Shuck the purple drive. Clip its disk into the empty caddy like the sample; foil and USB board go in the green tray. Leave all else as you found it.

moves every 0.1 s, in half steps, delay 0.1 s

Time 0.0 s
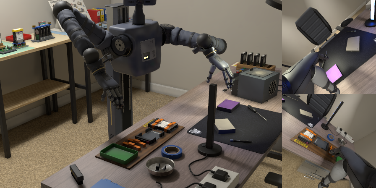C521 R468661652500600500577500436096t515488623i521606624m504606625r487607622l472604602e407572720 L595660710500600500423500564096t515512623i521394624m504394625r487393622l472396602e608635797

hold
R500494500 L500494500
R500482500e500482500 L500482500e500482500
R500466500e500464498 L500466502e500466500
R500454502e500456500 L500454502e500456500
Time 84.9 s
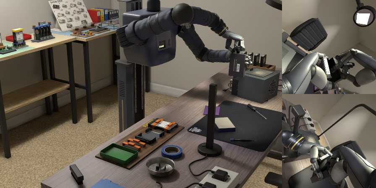C521 R621632735515597480599484500000t521545580i517548625m506544574r490540566l478539559e545570678 L621636730445490417417500555071t511495624i524410625m506409625r490457556l478459551e596660855

R490510487517500488500 L498500498530500480500t511447486m499528494e584364528
R492510487517500488500 L500500500528500481500
R492510487517500490500 L500498500528500483500e524460499
R490518485517500490500 L499506494528500483500
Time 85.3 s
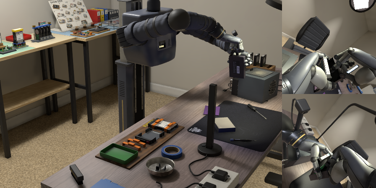C521 R620633732524597492597476497000t521544580i517548625m506544574r490540566l478539559e540575670 L621638729445516418417501556071t511495624i524410625m506409625r490457556l478459551e612635861

R488530481517500488500e475540461 L497518490530500480500t512447486
R487540477517500488500e473550459 L494526487530500480500
R487544477517500488500e473562461 L494530487530498480500
R487546479519500488500e469566461 L492532487530498480500
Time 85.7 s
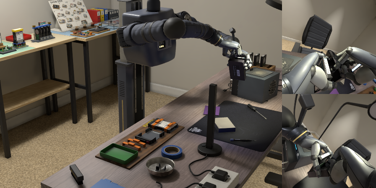C521 R618638729532595504595469494000t521544580i517548625m506544574r490540566l478539559e535583662 L620643728450542424417501556072t513496625i524410625m506409625r490457556l478459551e615637857

R487546479519500488500e468570466 L492532487530500480500
R487548479517500488500t501499501e466576470 L492532485532500480500
R487550479517500488500e462574470 L492532485532500480500
R488550481519500488500e459576477 L492534485530500482500
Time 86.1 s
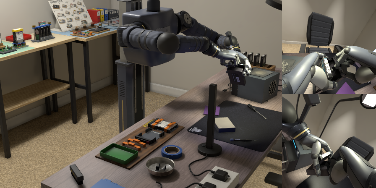C521 R616647724540590517592462489000t521544580i517548625m506544574r490540566l478539559e528598654 L619652725458565436417501555072t515496625i524410625m506410625r490457556l478459551e618641848

R488548481519500488500e458578483 L492534485530500480500
R488550481517500488500e454582487 L490536483530500480500
R490550481517500488500e451584492 L490538483532500480500
R490554481519500488500e449582498 L490540483532500480500
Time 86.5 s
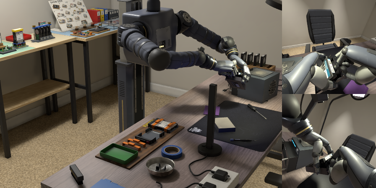C521 R613657720547583528588456484000t521544580i517548625m506544574r490540566l478539559e518614649 L618661722469583453417501555072t516496625i524410625m506410625r490457556l478459551e622645836

R490558481518500486500e446582502 L490544481530500480500
R490562481516502486500 L488550481530500480500
R490566481517502488500 L488554481532500480500
R489566479517500488500t499500500 L487556479532500480500t505447486
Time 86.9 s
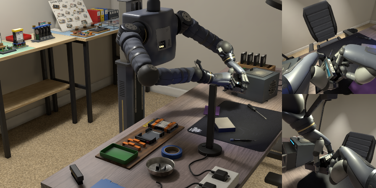C521 R611669716555574539584450477000t522544580i517548624m506544574r490540566l478539559e506632650 L617671719483595474417501556072t517496625i524410625m506410625r490457556l478459551e623648822

R490566481517500488500 L487556479530500480500
R490560483515500490500i500501500 L490552483526500483500
R493550489511500493500 L491544489521500487500
R495536495 L495534495511500493500t502447486m499526495
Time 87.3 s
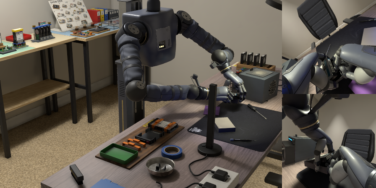C521 R609683712560564548580447471000t521544580i517547624m506544574r490540566l478539559e493651657 L615683716497600495417500556071t518496625i524410625m506410626r490457556l478459551e622652808

R498526498502502498500 L498528498
R500520500e494518515 L498524500
R500518500 L498520502
R500512500 L500512500t501447486
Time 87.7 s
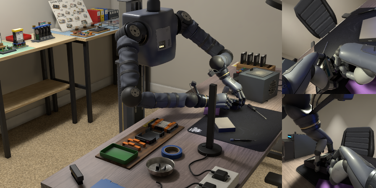C521 R609689712561562549579446469000t521544580i518546624m506544574r490540566l478539559e489659663 L615690715500600500417500556071t518496625i523410625m505410626r490457556l478459551e620654805

hold
Ri499504501
hold
Ri499505502 Lt501447486
hold
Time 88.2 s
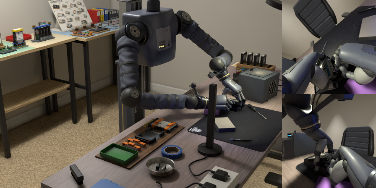C521 R609691711562562549578446469000t521544580i518545624m506544574r490540566l478539559e488660664 L615691715500600500417500556071t517496625i523410625m505410626r490457556l478459551e619654806

Ri499505502 L500502500500500500500t500454490i499525498m501523496
Ri499504501 Lt500480499i500511500m500510499
Lt501500500i500499500m499500500
L498500500t501501500i500498500m499498500
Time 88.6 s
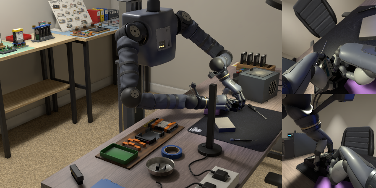C521 R609691712562562549578446469000t521544580i517549625m506544574r490540566l478539559e488660664 L615691715500600500417500555072t516497625i523410625m506410626r490457556l478459551e619654805

Lt501502500i500497500m500497500
Lt501503500i500496500m500496500
Lt500511499i500490500m501490500r500502504l500500502
Ri500499500 Lt499509499i500492500r500501503l500501503
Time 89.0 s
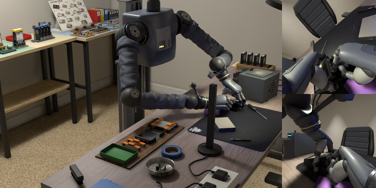C521 R609691712562562549578446469000t521544580i517550625m506544574r490540566l478539559e488660664 L615691715500600500417500555080t517500624i523406625m505406626r490457556l478459551e619654805

Lt499504500i500498500m501496500r500502507l501502506
Lt499499501i500503500m501502500r500500504
Lt499498501r500500504l500500503
Ri500499500 Lr500500502l500500502
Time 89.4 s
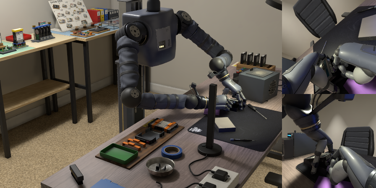C521 R609691711562562549578446469000t521544580i517550625m506544574r490540566l478539559e488660664 L615691715500600500417500556094t516508624i523400626m506399626r490459562l478461557e619654806

Lt500498500r500500502
Ri500499500
L500498502r500501501l501500501
L505492505494500503500
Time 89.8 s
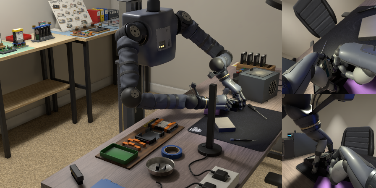C521 R609691712562562549578446469000t521544580i517549625m506544574r490540566l478539559e488660664 L615691715500600500417500555090t515505625i523401625m506401626r490459565l478461559e619654806

L510486513489500507500r500501501
L512482519487500510500
L510482519487500510500e509486541
L510482517487500510500
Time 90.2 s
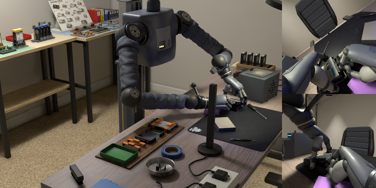C521 R609691712562562549578446469000t521544580i517547624m506544574r490540566l478539559e488660664 L616688718495600492417500555090t515505624i523401625m506401626r490460566l479461559e620654812

L510482517487500510500
L507488511491500507500
Ri500502501 L502494504
hold
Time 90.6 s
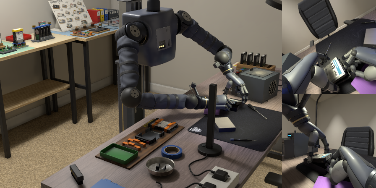C521 R609691712562562549578446469000t521544580i517547624m506544574r490540566l478539559e488660664 L618685720489598484417500555090t515505624i523401625m506401626r490460566l479461559e621651820

hold
Ri499502501 L500502498502500498500t500498500i501503500m500501500
L500504498506498497500t500495500i501505500m500504500
L500506498508498497500i500505500
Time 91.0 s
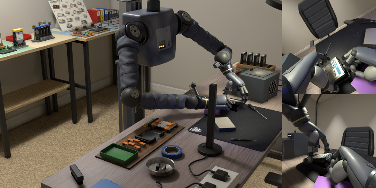C521 R609691712562562549578446469000t521544580i517549625m506544574r490540566l478539559e488660664 L618685720490598486417500555087t515504625i524403625m506401626r490460566l479461559e621651819

L498504496508500497500t500497500m500504500
L498502498504500498500t500495501i500503501
L500500500t500483501i500509501m500508500r500500498l500500498
Lt500496500i500502500m500502500r501500500l500501500
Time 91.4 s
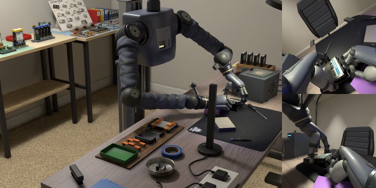C521 R609691711562562549578446469000t521544580i517548624m506544574r490540566l478539559e488660664 L618686720492599490416499555076t515498625i524408626m506406626r490460566l479461559e621652816

Lt500489500i499505500m500505500r500500498l500500499
Lt500507499i500496499m500504499r500500501l500500501
hold
Lt500494500i500502500
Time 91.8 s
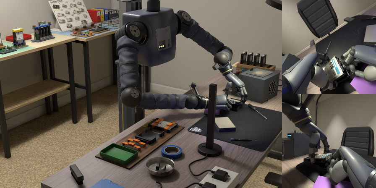C521 R609691712562562549578446469000t521544580i517548625m506544574r490540566l478539559e488660664 L618686720492599489416499555071t515496625i523409626m506412625r490460565l478461559e621652816

Lt501471497i499515500m500512498r500499498l501500498
Lt503454490i499524499m500521496r500500497
Lt504452488i499523498m499525495r500500497l501499497
Lt504452485i498527496m499528493r500500497
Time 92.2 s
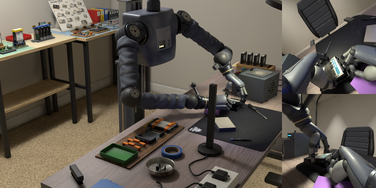C521 R609691712562562549578446469000t521544580i517548625m506544574r490540566l478539559e488660664 L618686720492599490416499555064t515491625i524412626m507412625r490460563l479461557e621652816

Lt504452485r500500497l500500498
Lt504451485r500500497l500500498
Lr500500497l500500498
hold
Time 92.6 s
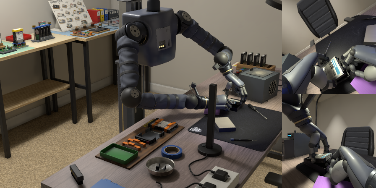C521 R609691712562562549578446469000t521544580i517548625m506544574r490540566l478539559e488660664 L618686720492599489416499555064t515491625i523413625m506413625r490460560l479460554e621652816

Lr500499498l500499498
R496496496 L500494500
R489490491 L498488500
R482486482 L498482496i499525497r499499499l500499499
R477484477 L495476495
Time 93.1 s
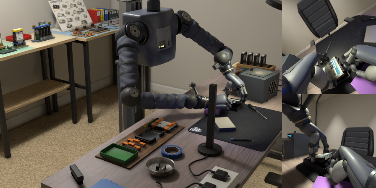C521 R608690711562562549578446469000t521544580i517548625m506544574r490540566l478539559e487659663 L618685720492599489416499555064t516492625i523413625m506413625r490459557l478459552e622651816

R472482469 L495474495
R470480467i500501500 L495474495502500498500r500499499l500500499
R466474466i500501500 L495470495509500493500
R463468462i500501500 L495466495519500488500
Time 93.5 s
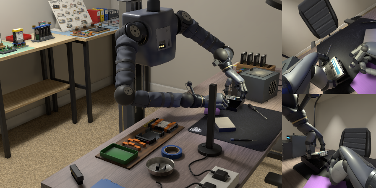C521 R602686704562562549578446469000t521544580i517547624m506544574r490540566l478539559e481655660 L617680719492599490416499555064t516492625i524413625m506413625r490458557l478458551e622650813

R463462458 L495466495522502485500
R463458456i500502501 L495468495522502483500
R463456456i500502501 L498468496522500483500
R465458460 L498470496520500486500
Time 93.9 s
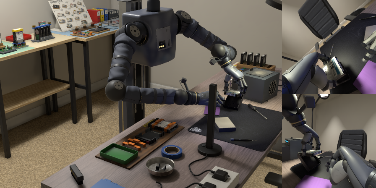C521 R595679696562562549578446469000t521544580i518546624m506544574r490540566l478539559e471647655 L617674718501600503417499555064t516492625i524413625m506413625r490457556l478458551e624647802

R479476476 L498482496e507480471
L498492498504500498500
hold
hold
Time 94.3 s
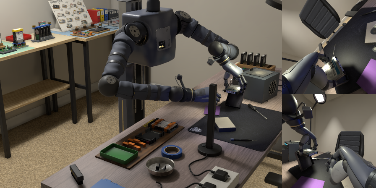C521 R589673689562562549578446469000t521544580i518547624m506544574r490540566l478539559e465642653 L616669718510598515417500555064t516492625i524413625m506413625r490457556l478458551e625643795

hold
R521516522 L512510519490500503500
R544532545500498500500 L525522537483500508500
R555536558e567532506 L527528545479500511500
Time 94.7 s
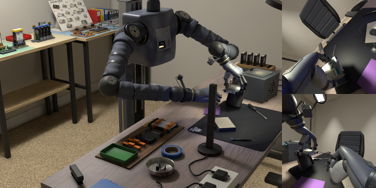C521 R591674691562562549578446469000t521544580i518548624m506544574r490540566l478539559e467644654 L617670719509599512417501555064t516492625i524413625m506413625r490457556l478458551e626643798

R553536558 L525532539479500513500
R551536554 L520534532481500512500t502450485
R546536551 L515536526483500510500
R537534544500498500500 L513534521485500510500
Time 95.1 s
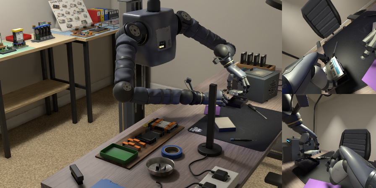C521 R603682704561562550579446470000t521544580i518548624m506544574r490540566l478539559e482652657 L622677727500600497416502555064t515492625i524413625m506413625r490457556l478458551e625646818

R529532537 L510530515489500507500
R522528530 L505524509493500505500
R517524524 L500520504
R508514513
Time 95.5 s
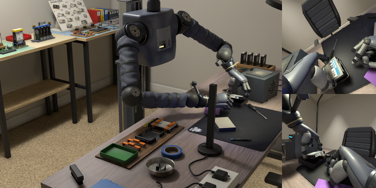C521 R610689713560562551579447470000t521544580i518548624m506544574r490540566l478539559e490659663 L624684730494599488416502555063t514491625i524414625m506413625r490457556l478458551e622647829

R502504504
L500502500t505450485m499527494
R500500500
hold
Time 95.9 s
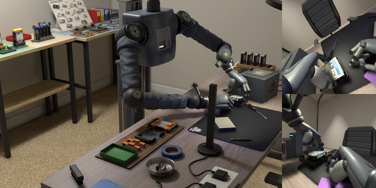C521 R611691714561562550579446470000t521544580i518548624m506544574r490540566l478539559e491661665 L624686730495599488416502555063t514492625i524414626m506413625r490457556l478458551e622648829

L500498498
L498492496
L495486495
L495480493t506450485
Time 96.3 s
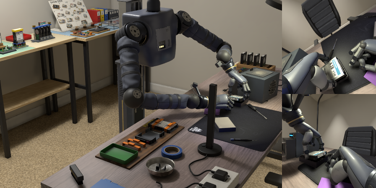C521 R611691714561562550579446470000t521544580i518548624m506544574r490540566l478539559e491661665 L624685730495599488416502555063t514492625i524414626m506413625r490457556l478458551e622648829

L495476493
L495474493e509490487
L493474493e508490485
Re504494496 L495476493e506494485
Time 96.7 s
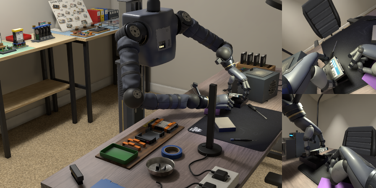C521 R611691714561562550579446470000t521544580i518548624m506544574r490540566l478539559e491661665 L623680728494599488416502555064t515492625i524414626m506413625r490457556l478458551e623647826

L498486496e503496492
hold
L500498500
hold
R498496498 L498496498502500500500
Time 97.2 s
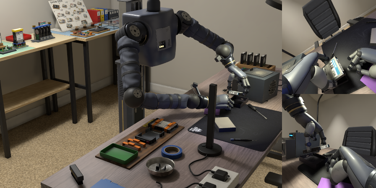C521 R611691714561562550579446470000t521544580i518548624m506544574r490540566l478539559e491661665 L622677727494599488416502555064t515492625i524414626m506414625r490457556l478458551e624646824

R486476482 L493486493507500495500
R473454461 L490476485515500490500
R468446449 L487470479519500490500
R465448446 L487470479519500490500
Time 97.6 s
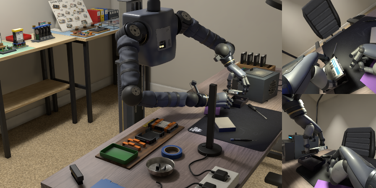C521 R608686710561562550579446470000t521544580i518548624m506544574r490540566l478539559e488656660 L622675726497600493416501555064t515492625i524414626m506414625r490457556l478458551e625645818

R461454442 L488472483519500488500
R458460436 L488472483517500488500
R456462435 L486472482517500490500
R458466438500500500500 L488472481517500490500
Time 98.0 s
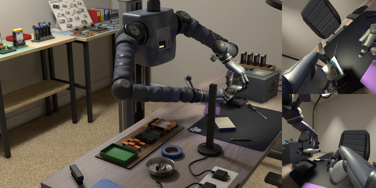C521 R600676697561562550579446470000t521544580i518548624m506544574r490540566l478539559e478646653 L619669722506600507416501555064t516492625i524414626m506414625r490457556l478458551e627643804

R473480461 L493482489511500493500
hold
hold
hold
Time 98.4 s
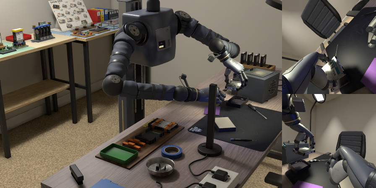C521 R594671688561562550579447470000t521544580i518548624m506544574r490540566l478539559e470641652 L618665720511598516417500555064t516492625i524414625m506414625r490457556l478458551e627641795

Ri499501500
Rt500501508i498509503
Rt498492529i497528504
Rt496468542i497546502
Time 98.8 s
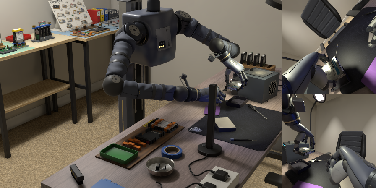C521 R594671688561562550579447470000t521544582i517549625m506544574r490540566l478539559e470641652 L618665720511598516416500555064t516492625i524414625m506414625r490457556l478458551e627641796

Rt495449532i499548497l501500500
Rt497455513
Rt499474499i501516496
Rt500490498
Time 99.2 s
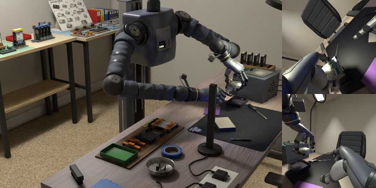C521 R594671688561562550579447470060t515498625i515601625m506544574r490540566l479539559e470641652 L618665720511598516417500555064t516492625i524414625m506414625r490457556l478458551e627641796

hold
R500496500t500507501i500496501 L498498500502502500500
R498484496496494500500t500512501i500489501 L491494493506522497500
R493472495490486501500t500513500i500488501 L486488486509542493500
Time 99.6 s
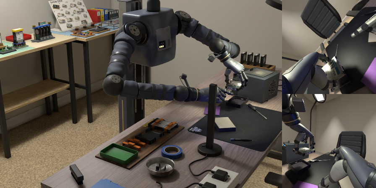C521 R594671688561562550579447470069t515490624i515604624m506544574r490540566l479539559e470641652 L618665720511598516417500556064t516492625i524414625m506414625r490457556l478458551e627641796

R491468495488484501500t500510496i500487494 L484484486509550489500
R493468495490484501500t500511490i500487487 L482486488509552489500e515470508
R493466495490484499500t500512484i500487484 L480486488509552487500
R493466493490484499500t500510487i501490489 L482484486507550487500
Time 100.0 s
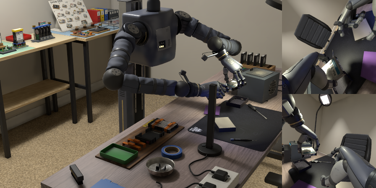C521 R593665687555566552582445483042t516507620i515584619m506544574r490540566l479539559e471632647 L615663717524596517442500581064t516492625i524414625m506414625r490457556l478458551e629636796

R493468493490484499500t501511492i502490495e501474492 L482486486505550487500
R493466495490484499500t501510497i501491499e501480494 L482486488504552485500
R493466495490484499500t501511499i501488500 L483486490502552486500
R493466495490484499500t501508500i501495500 L483486490500550486500
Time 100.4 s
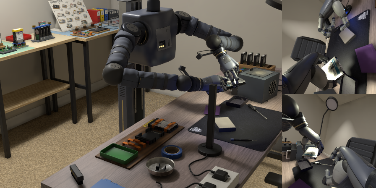C521 R591658686549570552583444498020t517522607i517570608m506544574r490540566l479539559e471626645 L611660714539591509478500597063t516492625i524414625m506414625r490457556l478458551e632631799

R493468495490484497500t501505500i501495500 L483486490500550486500
R493468495490484497500t500505500i500497500 L483486490498552486500
R493466495490484497500t500501498i501491497m500500499r500500499 L485486492496552486500
R491466495490482497500t500498500i500498500m500500501r500500501 L485488492496552486500
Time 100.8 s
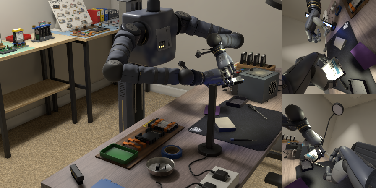C521 R589651684544573552581443512008t518531607i518563608m506544574r490540566l479539559e472622644 L608656711550586491517500599063t516492625i524414625m506414625r490457556l478458551e633628804

R491468495489484495500t500501499i500497499m500500501r500500501 L487488491494550487500
R493468495491484495500t501514494i502489494m500500498r500500498l500501498 L487486491493550489500
R493468495491484495500t500502500i500502500m499500500r500500499l500500501 L487486491491552489500e506474532
R493466495491484495500t500498502m500500501l500500501 L487488491491552489500
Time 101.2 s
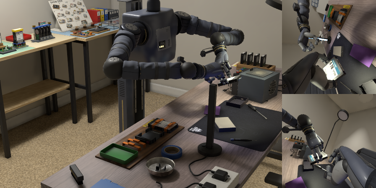C521 R587643683539576552577442527000t518535604i519556605m506544574r490540566l479539559e472619644 L605654708550580468553500585063t516492625i524414625m506414625r490457556l478458551e635624811

R493466495491484495500r500500501 L489488491491552489500
R491468495491484495500 L489488491489552491500t502450485i498525497
R491468495491484495500 L491486489487552491500
R493468495491484495500i500500501 L491486489487552493500
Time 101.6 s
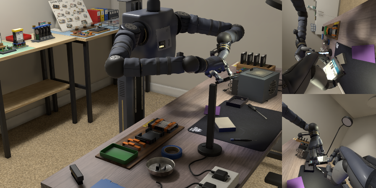C521 R586636681536578551570441540004t518533606i518561607m506544575r490540566l478539560e474617643 L602651705538573444582500557063t516492625i524414625m506414625r490457556l478458551e636618816

R493466495491484493500 L491488489485552496500
R491466495493484493500 L493488489485552496500
R491470495493484493500 L491488489485552496500
R493470495493484493500 L488486487484552498500
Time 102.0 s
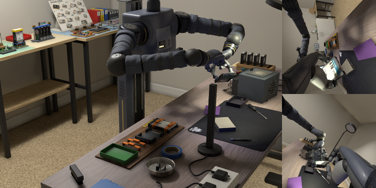C521 R584629680534580550562441552004t518533606i518561608m506544575r490540566l478539560e477615642 L599648701516565426598500521063t516492625i524414625m506414625r490457556l478458551e636618816

R496474496493484493500 L490486487484552500500
R496480500493484493500 L492488487484552502500
R501490506495488493500 L492488485484552504500e491520441
R503502512497492494500 L490488483486552504500e490510431
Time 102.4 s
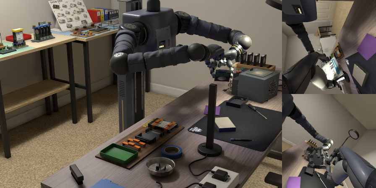C521 R583623680532580550551441562004t518533606i518561608m506544575r490540566l478539560e480614642 L596645698484556419598501482063t516492625i524414625m506414625r490457556l478458551e634627808

R506514513 L490486483487552506500e485508423
R507518511 L492488485487548506500e483502425
R505512507 L495492491492530503500
hold
